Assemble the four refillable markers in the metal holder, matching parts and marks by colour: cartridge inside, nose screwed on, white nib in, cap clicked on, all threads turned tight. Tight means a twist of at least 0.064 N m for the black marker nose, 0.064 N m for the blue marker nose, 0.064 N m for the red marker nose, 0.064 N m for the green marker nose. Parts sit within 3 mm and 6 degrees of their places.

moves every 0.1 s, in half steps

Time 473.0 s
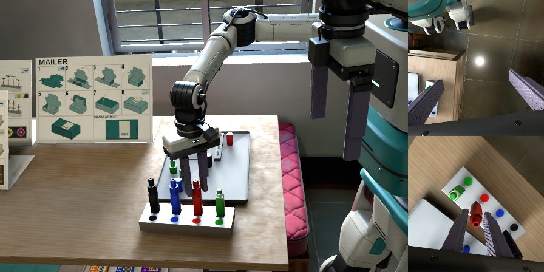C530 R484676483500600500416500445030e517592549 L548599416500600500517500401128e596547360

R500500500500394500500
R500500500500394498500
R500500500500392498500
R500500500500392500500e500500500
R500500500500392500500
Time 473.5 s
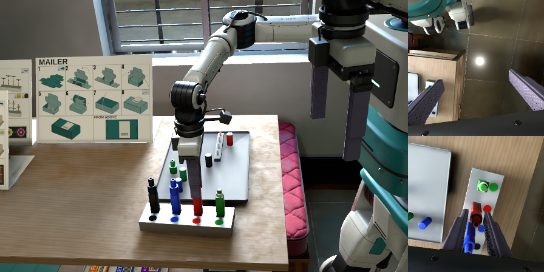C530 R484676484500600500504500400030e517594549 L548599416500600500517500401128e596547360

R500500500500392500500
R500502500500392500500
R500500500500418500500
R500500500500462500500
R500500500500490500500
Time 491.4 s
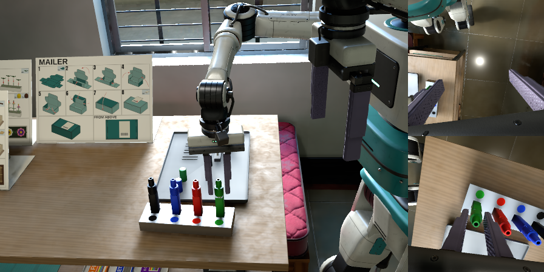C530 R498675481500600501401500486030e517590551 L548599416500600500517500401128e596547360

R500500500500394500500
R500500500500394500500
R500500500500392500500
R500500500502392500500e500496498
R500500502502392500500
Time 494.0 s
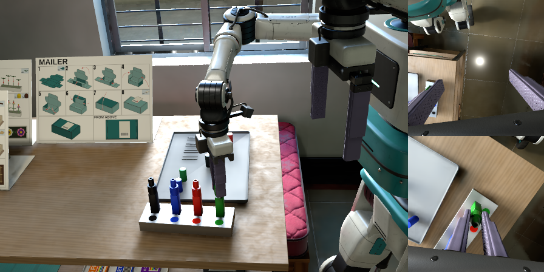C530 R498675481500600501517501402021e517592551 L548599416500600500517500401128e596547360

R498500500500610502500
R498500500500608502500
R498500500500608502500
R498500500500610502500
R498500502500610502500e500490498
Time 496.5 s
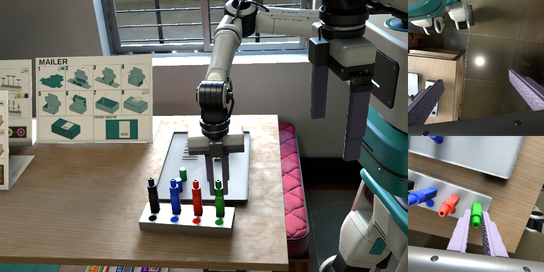C530 R498676481500600501600500501021e517586550 L548599416500600500517500401128e596547360

hold
R500500500500500500510
R500500500500500500509
hold
hold
hold
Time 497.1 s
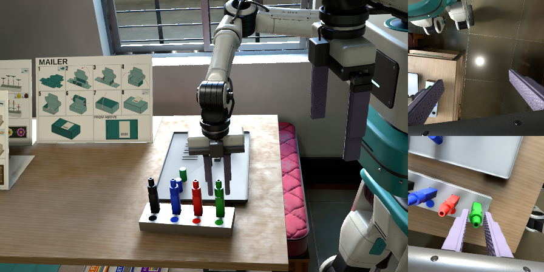C530 R498676481499600501600501501030e517586550 L548599416500600500517500401128e596547360

hold
R500500500500492500500
R500500500500454500500
R500500500500414498500e500500500
R500500500500396498500
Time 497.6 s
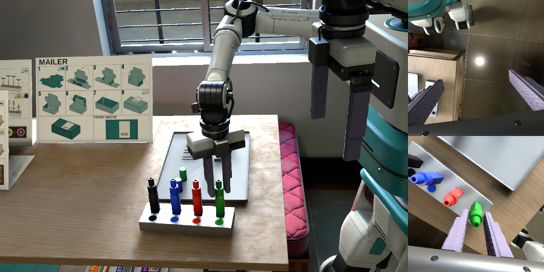C530 R498676481500600501590500544030e517587550 L548599416500600500517500401128e596547360

R500500500500392500500
R500500502500392500500
R500500500500392500500
R500500500500392500500
R500500500500394500500
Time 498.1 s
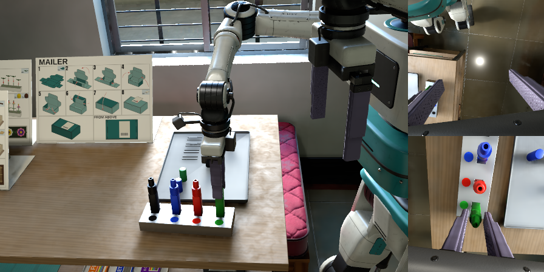C530 R498676481499600501508499600030e517589551 L548599416500600500517500401128e596547360

R500500500500394500500e500500500
R500500500500392498500
R500500498500392498500
R500500500500392500500
R500500500500392500500
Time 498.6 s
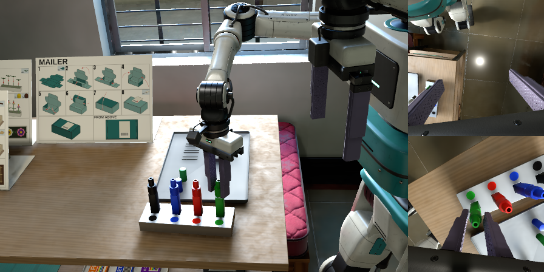C530 R498676481499600500419499558030e517590551 L548599416500600500517500401128e596547360

R500500500500392500500
R500500500500394500500e500498500
R500500500500394498500
R500500498500392498500
R500502500500392500500
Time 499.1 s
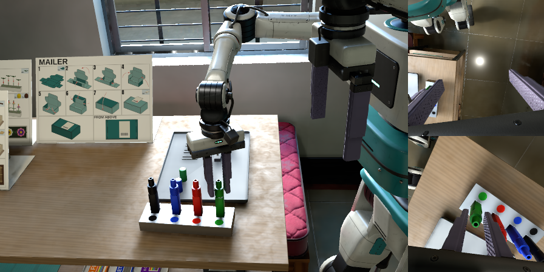C530 R498676481500600500408500461030e517591551 L548599416500600500517500401128e596547360

R500500500500392500500
R500500500502392500500
R500500500502392500500
R500500500500394498500e500500500
R500500500500394498500
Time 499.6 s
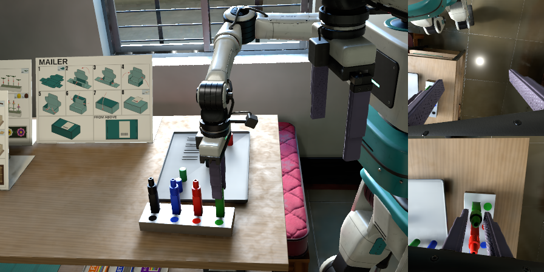C530 R498676481500600501486500401030e517592552 L548599416500600500517500401128e596547360

R500500502500392500500
R500500500500392500500
R500500500502392500500
R500500500502392500500e500494498
R500500500500400498500
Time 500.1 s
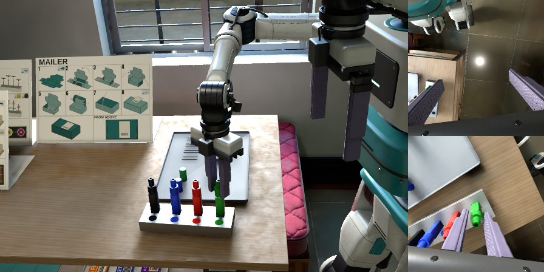C530 R498676481499600501577501437030e517592552 L548599416500600500517500401128e596547360

R500500500500438498500
R500500500
hold
R500500500500500500470
R500500500
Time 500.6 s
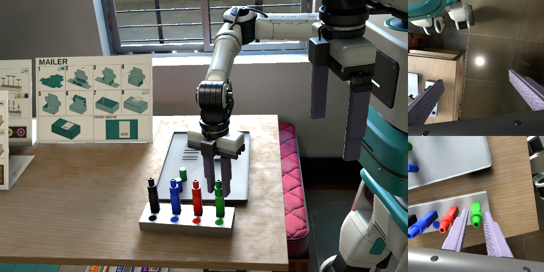C530 R498676481500600501588500452030e517592552 L548599416500600500517500401128e596547360

hold
hold
hold
hold
R500500500500546502500
R500500500500592502500
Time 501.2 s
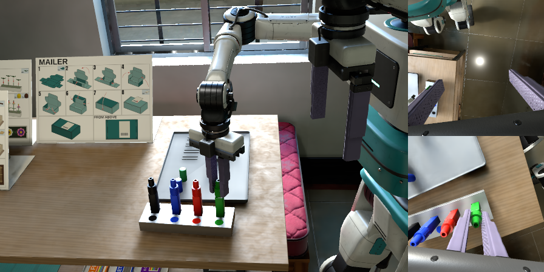C530 R498676481500600501573501432021e517592552 L548599416500600500517500401128e596547360

R498500500500608502500
R498500500500608502500
R498500500500608502500e500494498
R498500500500608502500
R498500500500608502500
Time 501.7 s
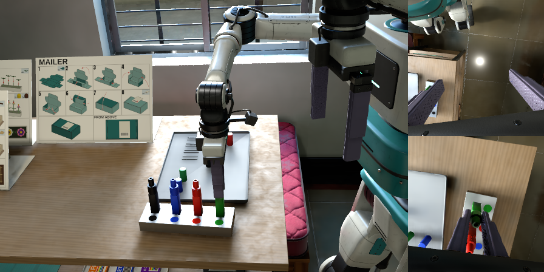C530 R498676481501600501479501402021e517592551 L548599416500600500517500401128e596547360

R498500500500608502500
R498500502500608502500
R498500502500608502500e500488498
R498500502500608504500
R498500502502608504500
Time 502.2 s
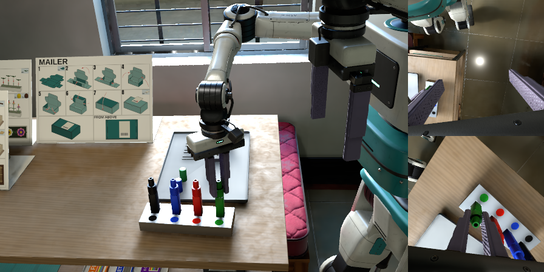C530 R498676481500600500405500468021e517590551 L548599416500600500517500401128e596547360

R498500502502608502500
R498500502502608502500
R500500502502608502500
R500500502502602502500
R500500502502576502500
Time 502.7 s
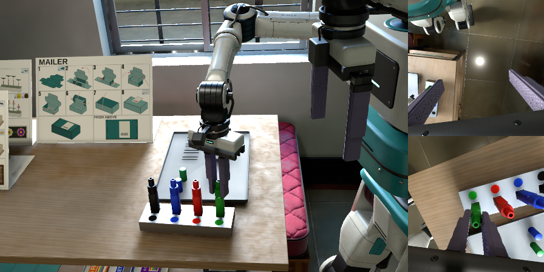C530 R498676481500600500421500561021e517590551 L548599416500600500517500401128e596547360

R500500502502550500500
R500500502502538500500
R500500502502536500500
R500500502502536500500
R500500502502540500500e500490496
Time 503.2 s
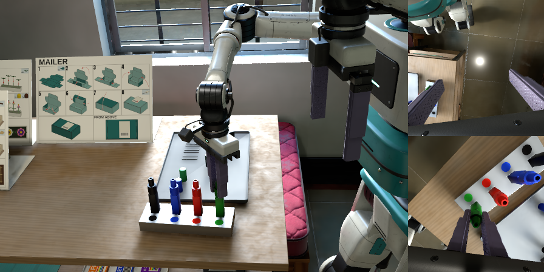C530 R498676481500600500449500586021e517590551 L548599416500600500517500401128e596547360

R500500502502566502500
R500500502502588502500
R500500502502574500500
R500500502502550500500
R500500500502538500500
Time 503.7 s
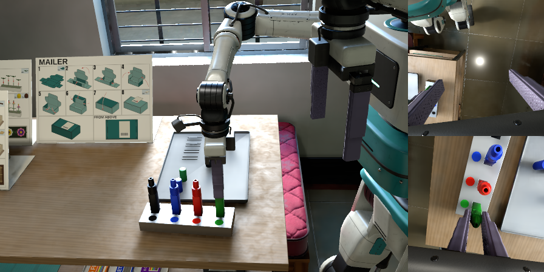C530 R498676481499600500508500600021e517589551 L548599416500600500517500401128e596547360

R500500500502534500500
R500500502502534500500
R500500502500540500500
R500500502500566500500
R500500500502594500500e500490494
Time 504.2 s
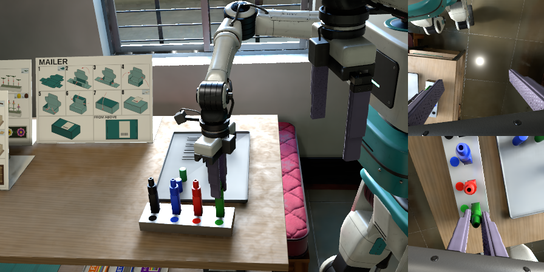C530 R498676481500600500555500584021e517589551 L548599416500600500517500401128e596547360

R502500500502606500500
R502500500502602500500
R500500502500576500500
R500500502500550500500
R500500500500538500500
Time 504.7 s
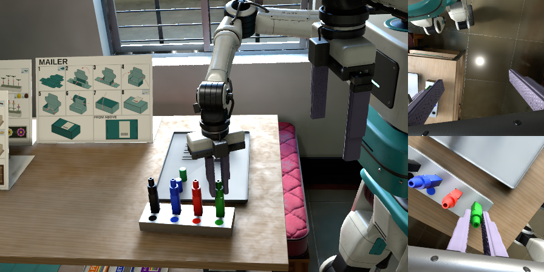C530 R498676481500600500597500526021e517587550 L548599416500600500517500401128e596547360

R500500500502536500500
R500500500502536500500
R500500500500534500500
R500500500500520500500
hold
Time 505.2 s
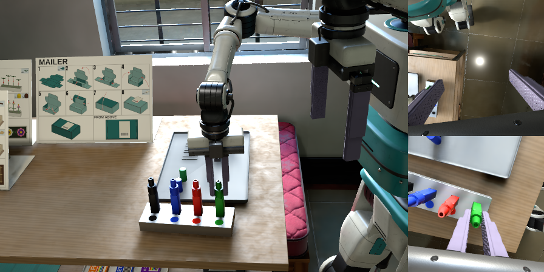C530 R498676481500600501600500500021e517587550 L548599416500600500517500401128e596547360

hold
R500500500500500500510
R500500500500500500509
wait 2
R500500500500492500500
R500500500500454500500
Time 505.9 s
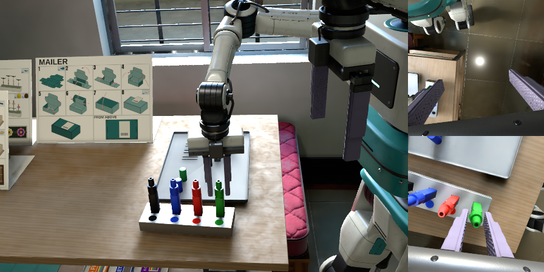C530 R498676481500600501600500502031e517587550 L548599416500600500517500401128e596547360

R500500500500414500500e500498500
R500500500500396500500
R500500500500392500500
R500500502500392498500
R500500500500394498500
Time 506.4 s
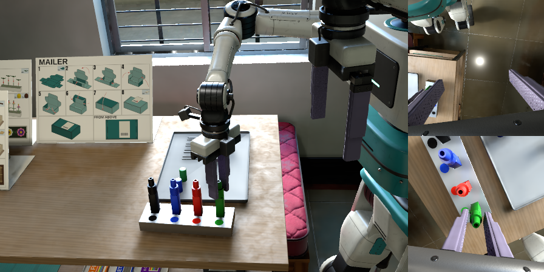C530 R498676481500600501558499582030e517588551 L548599416500600500517500401128e596547360

R500500500500394500500
R500500500500392500500
R500500500500392500500
R500500500500392500500e500500500
R500500500500392498500
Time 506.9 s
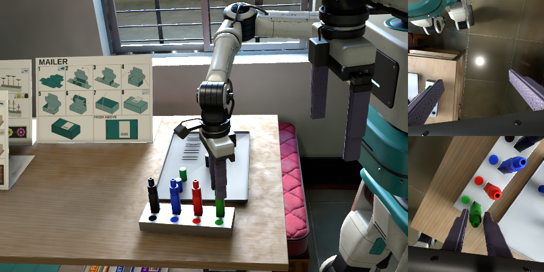C530 R498676481499600501460499592030e517590551 L548599416500600500517500401128e596547360

R500500498500392498500
R500500500500392500500
R500500500500394500500
R500500500500394498500e500496498
R500500500500392498500
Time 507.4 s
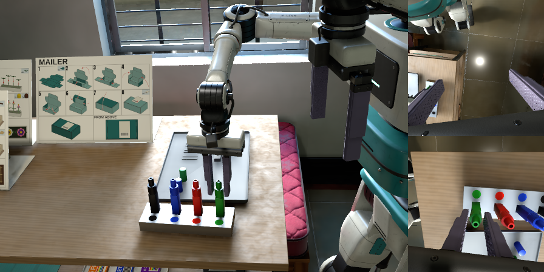C530 R498676481500600501401500513030e517590551 L548599416500600500517500401128e596547360

R500500500500392500500
R500500500500392500500
R500500500500392498500
R500500500500394498500
R500500500500394500500
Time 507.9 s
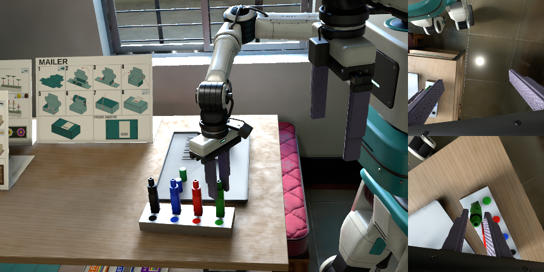C530 R498676481500600501438501422030e517592552 L548599416500600500517500401128e596547360

R500500500500392500500
R500500500500392500500e500500500
R500500500500392500500
R500500500502392500500
R500500500502392498500
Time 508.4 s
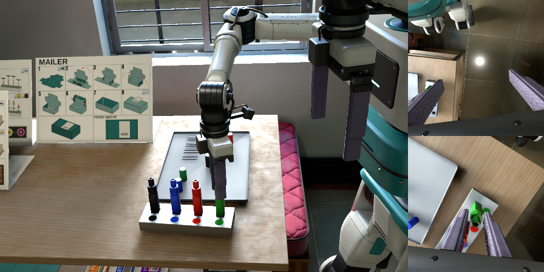C530 R498676481499600501535501406030e517592552 L548599416500600500517500401128e596547360

R500500500500394498500
R500500500500400500500e500498500
R500500500500438500500
R500500500500480500500
hold
